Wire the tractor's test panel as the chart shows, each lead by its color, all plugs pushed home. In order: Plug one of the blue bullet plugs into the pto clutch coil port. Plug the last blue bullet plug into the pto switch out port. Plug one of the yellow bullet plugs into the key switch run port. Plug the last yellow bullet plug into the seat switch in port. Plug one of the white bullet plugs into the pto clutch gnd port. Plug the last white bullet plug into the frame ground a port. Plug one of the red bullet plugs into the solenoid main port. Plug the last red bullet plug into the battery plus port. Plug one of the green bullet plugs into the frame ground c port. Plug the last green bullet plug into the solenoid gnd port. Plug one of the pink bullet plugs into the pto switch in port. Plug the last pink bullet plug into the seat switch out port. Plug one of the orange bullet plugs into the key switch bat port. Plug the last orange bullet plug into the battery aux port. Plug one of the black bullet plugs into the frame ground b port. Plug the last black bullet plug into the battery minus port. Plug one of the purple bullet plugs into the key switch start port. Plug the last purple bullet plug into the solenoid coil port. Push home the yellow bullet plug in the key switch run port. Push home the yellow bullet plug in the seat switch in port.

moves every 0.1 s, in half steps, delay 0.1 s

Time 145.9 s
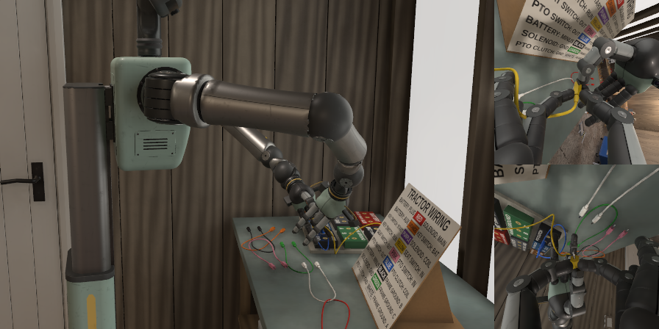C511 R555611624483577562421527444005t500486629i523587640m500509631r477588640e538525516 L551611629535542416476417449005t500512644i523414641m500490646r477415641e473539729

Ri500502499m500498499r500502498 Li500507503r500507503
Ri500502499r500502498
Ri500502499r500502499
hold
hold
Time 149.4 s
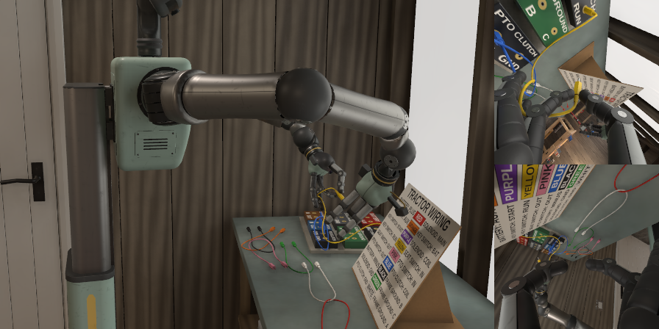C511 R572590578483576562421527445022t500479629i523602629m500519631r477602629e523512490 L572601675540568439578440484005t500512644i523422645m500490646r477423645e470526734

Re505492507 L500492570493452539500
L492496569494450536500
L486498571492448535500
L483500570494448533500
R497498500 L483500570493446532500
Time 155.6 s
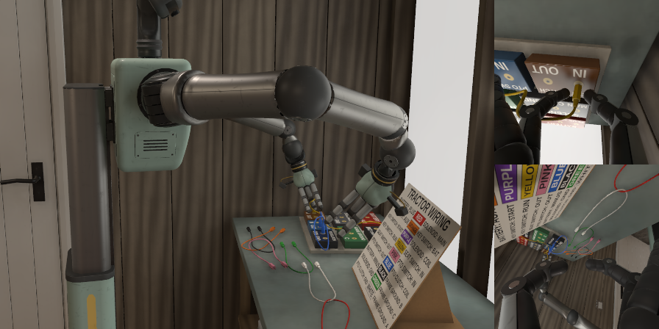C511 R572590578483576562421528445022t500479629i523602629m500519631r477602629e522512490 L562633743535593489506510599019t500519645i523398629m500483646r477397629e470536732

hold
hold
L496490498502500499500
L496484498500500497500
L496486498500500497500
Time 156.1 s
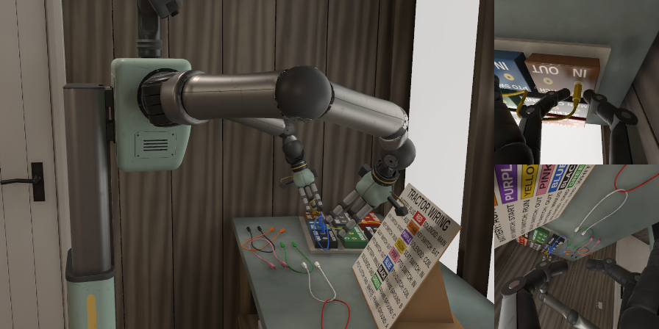C511 R572590578483576562421527445022t500479629i523602629m500519631r477602629e523512490 L562632743536593490506509599018t500519645i523398629m500483647r477397629e468535733

hold
hold
hold
Lt500498500m500502500
Lt500495500m500505500
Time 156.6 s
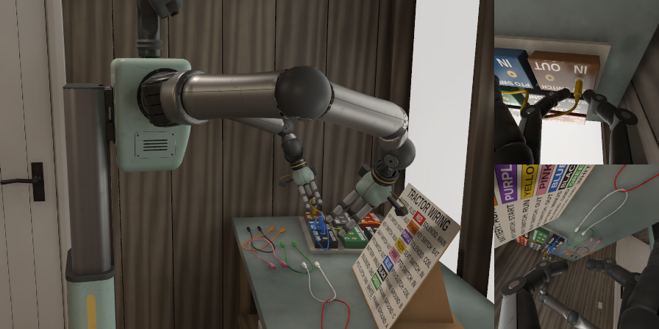C511 R572590578483576562421527445022t500479629i523602629m500519631r477602629e523512490 L562631743537592490506509599018t500518645i523398629m500483647r477397629e468535734

Lt500495500m500505500
Lt500495500m500505500
Lt500497500m500505500
Lt500500499m500502500
Lt500489495i500502502m500517492r500503502
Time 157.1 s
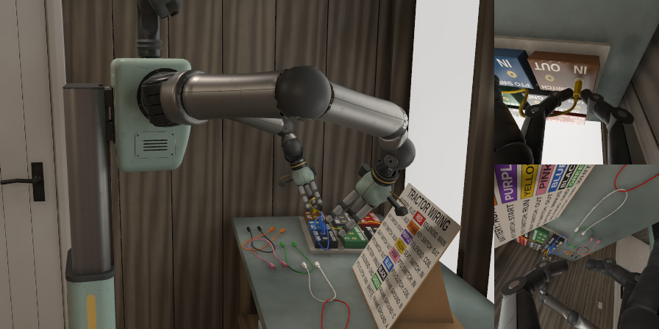C511 R572590578483576562421527445022t500479629i523602629m500519631r477602629e523512490 L562631743537592490506509599009t500515645i523398629m500488647r477397629e468535734

Lt500478489i500505504m500531482r500506505
Lt500470484i500506505m500540472r500506505
Li500506505r500506505
Li500506505r500506505
Li500507505r500507505
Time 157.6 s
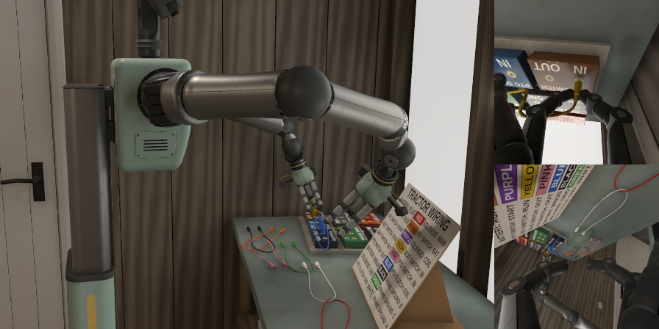C511 R572590578483576562421527445022t500479629i523602629m500519631r477602629e523512490 L562631743537592490506509599004t500512644i523404635m500490646r477405635e468535734

Li500507504r500507504
Li500507504r500507504
Li500507504r500507504
Li500507504r500507504
Li500507504r500507504
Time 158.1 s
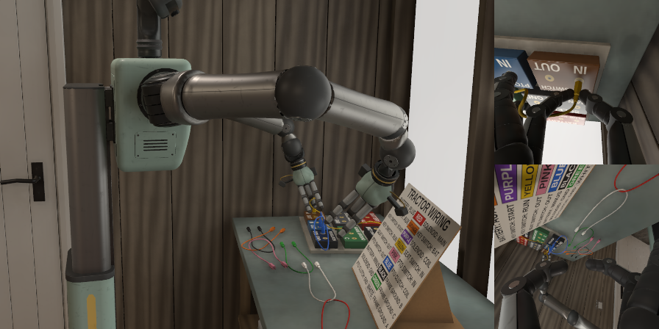C511 R572590578483576562421527445022t500479629i523602629m500519631r477602629e523512490 L562631743537592490506509599004t500512644i523415641m500490646r477416642e468535734

Li500506503r500507503
Li500505503
hold
hold
L498504497
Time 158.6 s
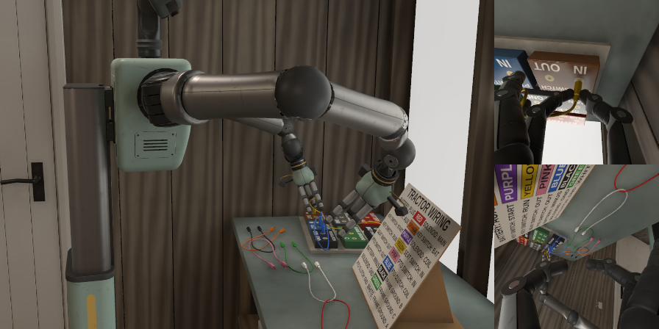C511 R572590578483576562421527445022t500479629i523602629m500519631r477602629e523512490 L562631743537592490506509599004t500512644i523422645m500490646r477423645e468535734

L500508497
L496510498
hold
hold
L495510496
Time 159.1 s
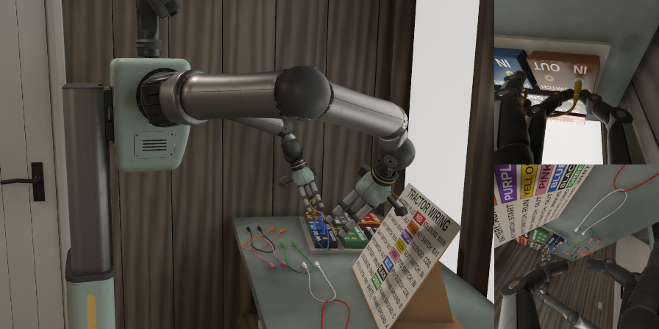C511 R572590578483576562421528445022t500479629i523602629m500519631r477602629e523512490 L563631743537592490506509599004t500512644i523422645m500490646r477423645e468535733

L495518496
L496526498
hold
hold
L495514496
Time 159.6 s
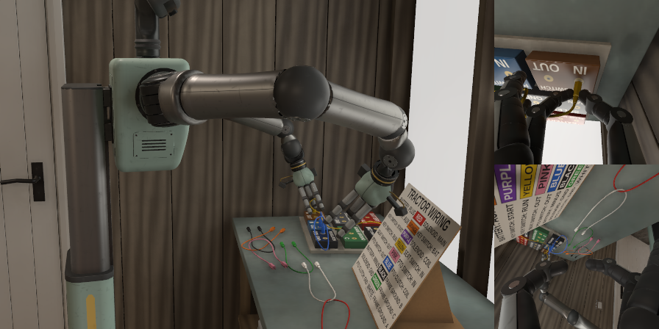C511 R572590577483576562421528445022t500479629i523602629m500519631r477602629e523512491 L563632743538592490506508599004t500511644i523422645m500490646r477423645e469536733

L495506496
L495506496
L495506496
hold
hold
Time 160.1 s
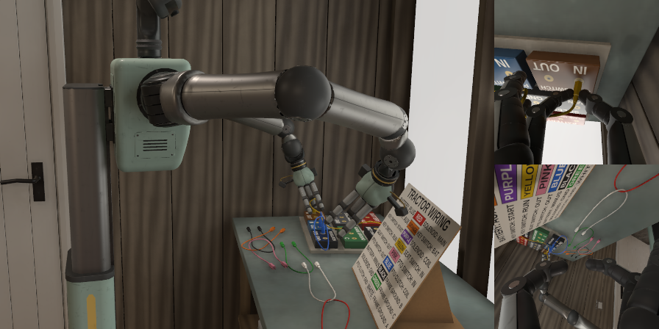C511 R572590578483576562421528445022t500479629i523602629m500519631r477602629e523512490 L563632743537592490506509599004t500511644i523422645m500490646r477423645e468536733

Lt500474485i500500499m500539473
Lt500481490i500494496m500530482r500493497
Lt500495497i500486492m500511494r500486493
Lt500506501i500481489m500495500r500482489
Lt500507501i500485490m500493500
Lt500507501i500488491m500493501r500488491
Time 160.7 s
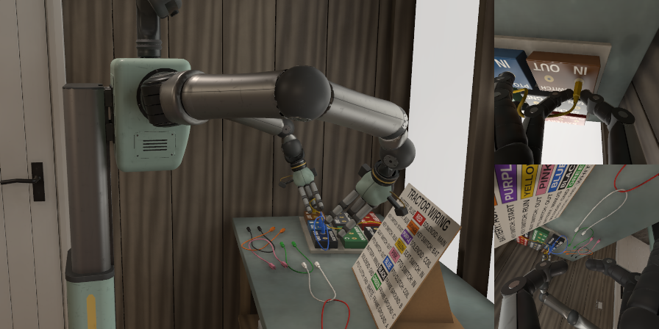C511 R572590578483576562421527445022t500479629i523602629m500519631r477602629e523512490 L562633743537592490506509599012t500516644i523405635m500487646r477406636e468536733

Lt500506501i500492494r500491493
Lt500502501m500499501
hold
Lt500499500m500501500
hold
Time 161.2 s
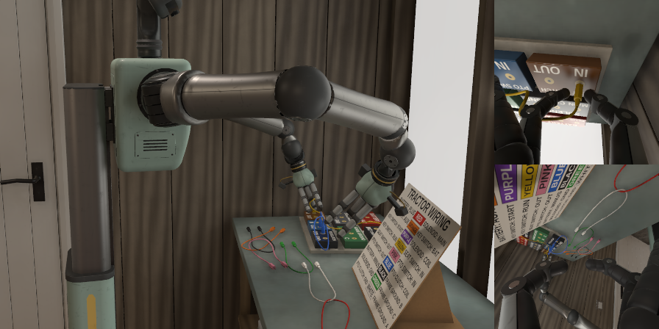C511 R572590578483576562421528445022t500479629i523602629m500519631r477602629e523512490 L562633743537592490506509599019t500520645i523397629m500483647r477398629e468536733

hold
hold
L497492500
L496486498
L496488498
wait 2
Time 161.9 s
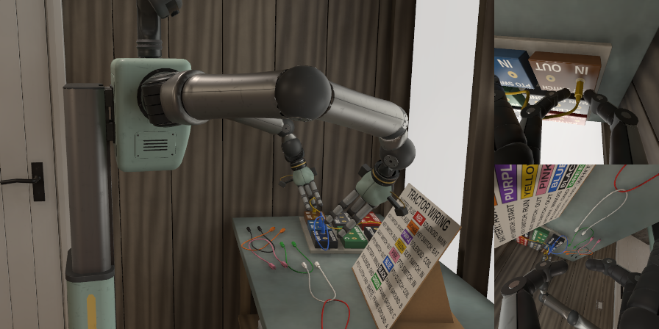C511 R572590578483576562421527445022t500479629i523602629m500519631r477602629e523512490 L562631743537592490506509599019t500519645i523397629m500483647r477398629e468535734

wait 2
L497498500t500498500m500502500
Lt500494500m500505500
Lm500505500
Lt500494500m500505500
Lt500500499m500505500
Lm500505500
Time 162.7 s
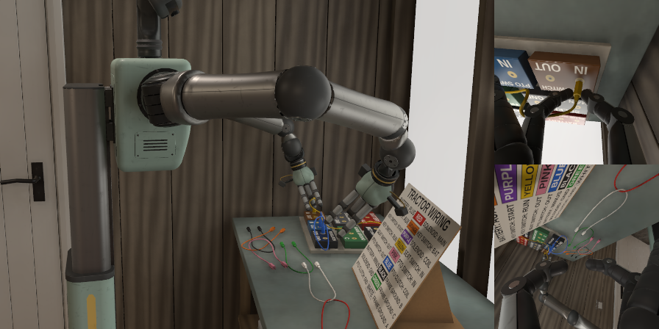C511 R572590578483576562421527445022t500479629i523602629m500519631r477602629e523512490 L562631743537592490506509599009t500515645i523397629m500489647r477398629e468535734

Lt500493497m500509496r500501501
Lt500481492i500503503m500524487r500504504
Lt500471486i500506505m500536476r500506505
Lt500470483i500507506m500538472r500506505
Lt500471484i500506505r500506505
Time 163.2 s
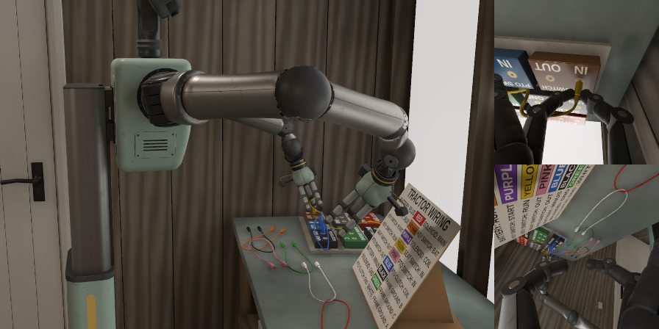C511 R572590578483576562421527445022t500479629i523602629m500519631r477602629e523512490 L562631743537592490506509599004t500513644i523402633m500491646r477403634e468535734

Li500506505r500506505
Li500507505r500507505
hold
hold
L499504498i500504502r500504502
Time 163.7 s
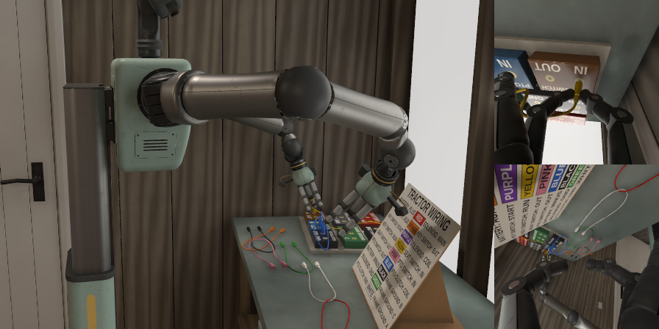C511 R572590578483576562421527445022t500479629i523602629m500519631r477602629e523512490 L562631743537592490506509599004t500513644i523410639m500491646r477411640e468535734

L500508497i500504502r500505503
L497508500i500504502r500505503
L494508499i500505503r500505503
hold
L495510496i500504502r500502501
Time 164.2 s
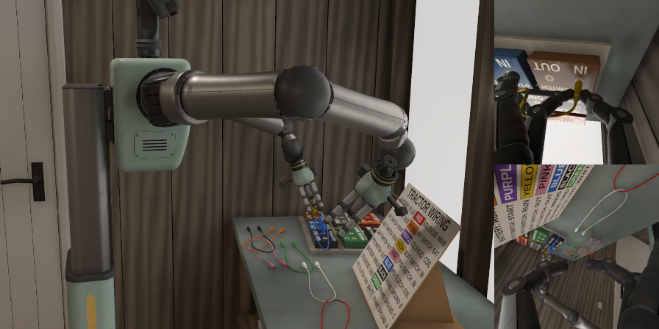C511 R572590578483576562421528445022t500479629i523602629m500519631r477602629e523512490 L563631743537592490506509599004t500512644i523417643m500491646r477417643e468536733

L495520496
L496528498
L496528498i500502501m500539473r500501500
hold
L495514496
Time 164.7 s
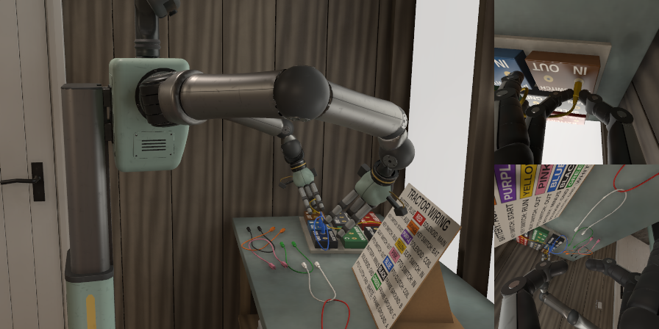C511 R571590577483576562421528445022t500479629i523602629m500519631r477602629e523512491 L563632743538592490506508599004t500511643i523420645m500490646r477419644e469536733

L495504496t500474486i500501500r500502501
L495504496
L495504496
Li500501500r500502500
hold
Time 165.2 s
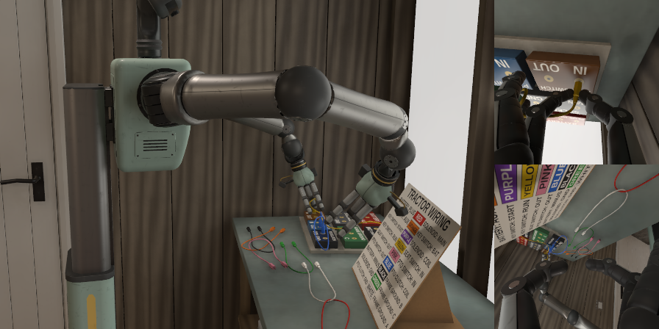C511 R572590578483576562421528445022t500479629i523602629m500519631r477602629e523512490 L563632743537592490506509599004t500511644i523422645m500490646r477422645e468536733

Lm500539473
Lt500481490i500494497m500530482r500493497
Lt500495498i500486492m500510495r500486493
Lt500506501i500481489m500495500r500482489
Lt500507501i500485490m500493500
Lt500507501i500489492m500493501r500488491
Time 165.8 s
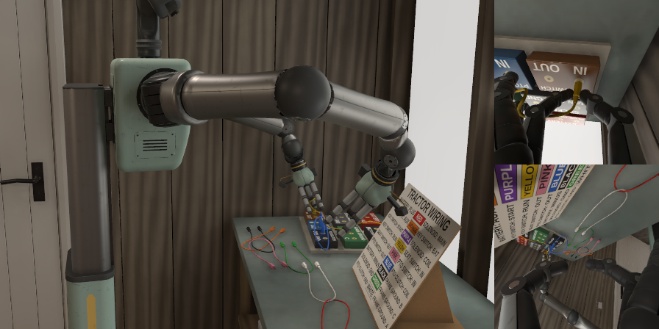C511 R572590578483576562421527445022t500479629i523602629m500519631r477602629e523512490 L562632743537592490506509599009t500514644i523407637m500488646r477408637e468536733

Lt500506501i500492494r500493495
Lt500502500i500495496m500499500
Lr500497498
Lt500499500i500499499m500501500
hold
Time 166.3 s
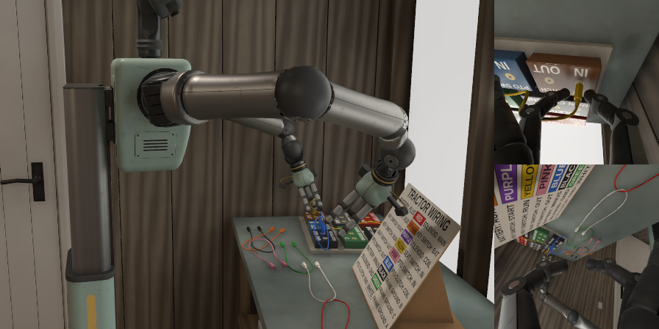C511 R572590578483576562421527445022t500479629i523602629m500519631r477602629e523512490 L562633743537592490506509599019t500519645i523398629m500483646r477397629e468536733

hold
hold
L497492500
L496486498
L497488500
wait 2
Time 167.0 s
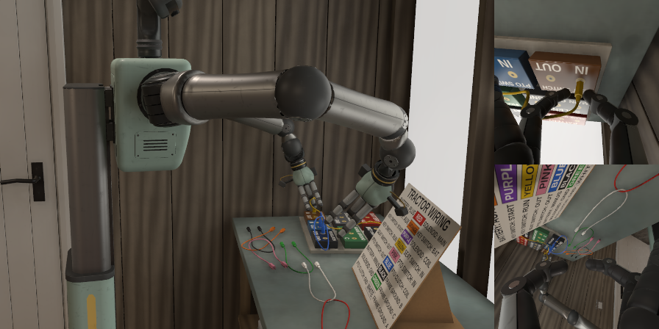C511 R572590578483576562421527445022t500479629i523602629m500519631r477602629e523512490 L562631743537592490506509599018t500519645i523397629m500483647r477398629e468535734

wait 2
Lt500498500m500502500
Lt500495500m500505500
Lm500505500
Lt500495500m500505500
Lt500499500m500505500
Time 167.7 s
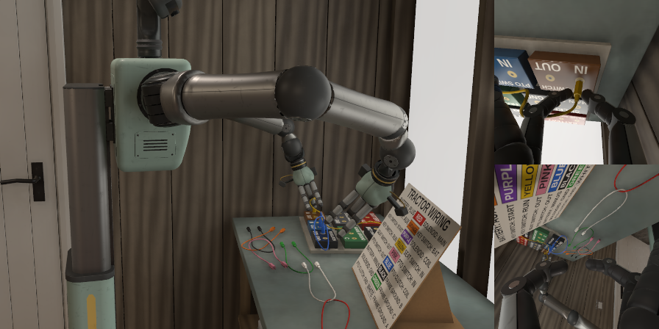C511 R572590578483576562421527445022t500479629i523602629m500519631r477602629e523512490 L562631743537592490506509599009t500515645i523397629m500488647r477398629e468535734

Lt500501500m500505500
Lt500494498i500501501m500509496
Lt500482492i500506505m500524487r500503502
Lt500472485m500536475r500506505
Lt500471483i500506505m500539472r500506505
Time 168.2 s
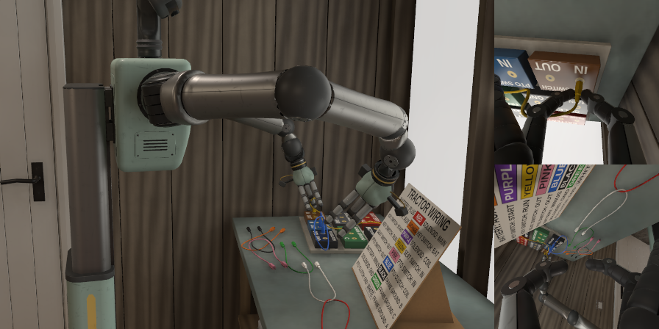C511 R572590578483576562421527445022t500479629i523602629m500519631r477602629e523512490 L562631743537592490506509599005t500514645i523401632m500491646r477401632e468535734

Lt500472484i500506505r500506505
Li500506505r500506505
Li500507505r500507505
Li500507504r500506504
hold
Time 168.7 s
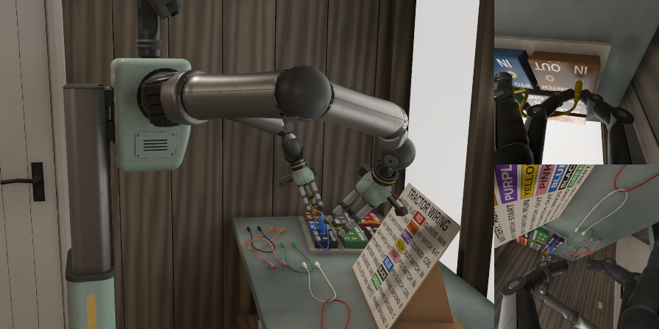C511 R572590578483576562421527445022t500479629i523602629m500519631r477602629e523512490 L562631743537592490506509599004t500513644i523412640m500491646r477411640e468535734

Li500506504r500504502
L499504498i500507504r500504502
L499508498r500505503
L496508498i500503501r500505503
L494508499i500502501
Li500503501r500502501
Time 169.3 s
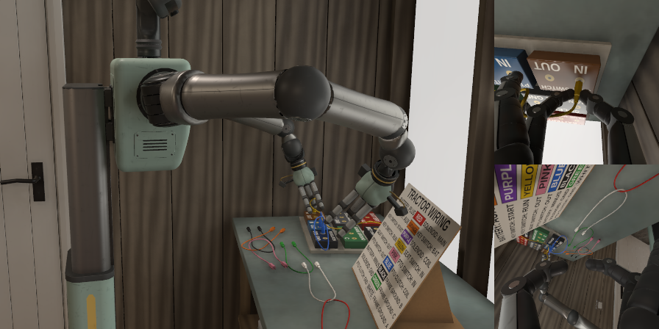C511 R572590578483576562421528445022t500479629i523602629m500519631r477602629e523512490 L563631743537592490506509599004t500513644i523419644m500491646r477418644e468536733

L495510496
L495520496
L496528498
L494528499
hold
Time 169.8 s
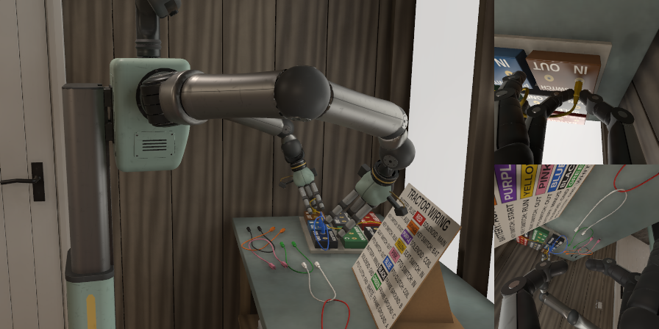C511 R571590577483576562421528445022t500479629i523602629m500519631r477602629e523512491 L563632743538592490506508599004t500512643i523422645m500490646r477418644e469537733

L498504497
L495488496
L495488496
L497488495
hold
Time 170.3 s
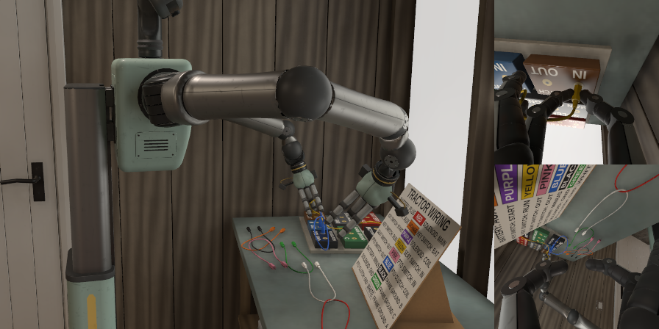C511 R572590578483576562421527445022t500479629i523602629m500519631r477602629e522512490 L562634743536593490506509599004t500512644i523422645m500490646r477418644e468537733

hold
Lt500474486m500539473r500501500
Lt500481490i500494497m500530481r500495497
Lt500495497i500486492m500510494r500487492
Lt500505501i500481489m500494500r500484490
Lt500506501i500482488m500492500r500487491
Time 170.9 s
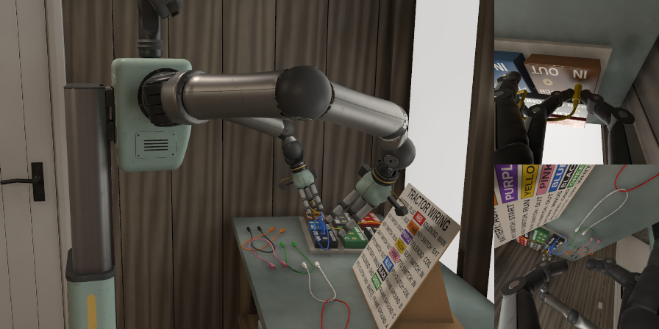C511 R572590578483576562421527445022t500479629i523602629m500519631r477602629e522512490 L563633743537592489506509599010t500516644i523406636m500488646r477406636e468536733

Lt500505501i500488491m500491501r500490492
Lt500504501i500494495m500495501r500493494
Lt500502500m500499500
Lt500500499
Lt500499500
